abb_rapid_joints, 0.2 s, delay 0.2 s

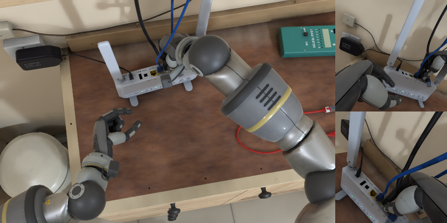R joints 87 44 -63 88 67 -67 25, 718 -173 98, -9 11 -99, 95 31 -5, 0, tips 9 30 105, 14 45 106, 5 38 52, -9 36 47, -18 35 43. L joints 66 27 -72 118 -6 -65 139, 611 -79 94, 41 -81 -42, -89 -45 0, 10, tips 12 -24 105, 13 -55 106, 5 -36 62, -8 -34 55, -18 -32 50. Torso joints 194. Camera 366 -114 916, 29 -5 -96, -17 -99 0
T_ROB_R: MoveAbsJ [87.5,43.5,-62.6,88.2,67.3,-66.8,24.9], vmax, fine, tool0;
T_ROB_R: g_MoveTo 0.0;
T_ROB_R: Set_thumb [9.4,30.3,105.4];
T_ROB_R: Set_index [14.0,44.9,106.0];
T_ROB_R: Set_middle [5.3,37.9,52.4];
T_ROB_R: Set_ring [-8.8,35.6,46.9];
T_ROB_R: Set_little [-18.5,35.1,43.0];
T_ROB_L: MoveAbsJ [66.4,26.9,-72.0,118.4,-6.2,-65.4,138.6], vmax, fine, tool0;
T_ROB_L: g_MoveTo 9.7;
T_ROB_L: Set_thumb [12.4,-23.5,104.8];
T_ROB_L: Set_index [12.7,-55.2,105.7];
T_ROB_L: Set_middle [5.2,-36.5,62.1];
T_ROB_L: Set_ring [-8.0,-34.1,55.4];
T_ROB_L: Set_little [-17.7,-32.4,50.4];
Set_torso [193.7];

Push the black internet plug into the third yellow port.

T_ROB_R: MoveAbsJ [86.6,43.1,-63.0,86.8,68.1,-66.6,23.9], vmax, fine, tool0;
T_ROB_R: Set_thumb [17.0,68.7,84.3];
T_ROB_R: Set_index [21.2,9.6,83.2];
T_ROB_R: Set_middle [5.3,37.2,52.8];
T_ROB_R: Set_ring [-8.8,35.8,46.7];
T_ROB_R: Set_little [-17.9,34.4,43.1];
T_ROB_L: MoveAbsJ [66.7,26.7,-71.9,118.2,-6.0,-65.4,138.4], vmax, fine, tool0;
T_ROB_L: Set_thumb [12.5,-23.7,104.8];
T_ROB_L: Set_index [12.6,-55.8,105.3];
T_ROB_L: Set_middle [5.5,-36.7,62.1];
T_ROB_L: Set_little [-17.5,-32.4,50.5];
Set_torso [192.3];
